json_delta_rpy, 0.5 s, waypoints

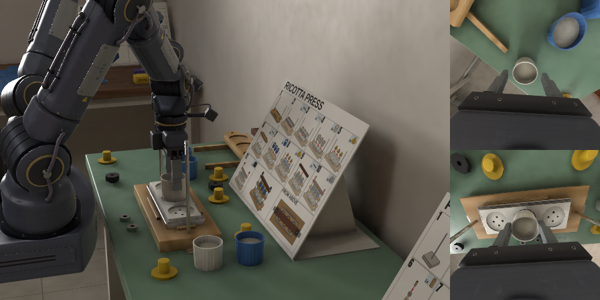R 350 -60 91, 0 -1 -100, 0 -100 1, 57. L 436 367 69, 0 0 -100, -77 -64 0, 71. Base. Camera 61 -1455 645, 26 91 -32, 96 -28 0

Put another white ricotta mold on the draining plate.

{"right": {"position": {"x": -0.2, "y": -0.7, "z": -5.2}, "grip": 0.46}, "left": {"position": {"x": -0.5, "y": -0.9, "z": -26.1}}, "base": {"forward": -0.1, "left": 0.0, "turn_left": 0.0}}
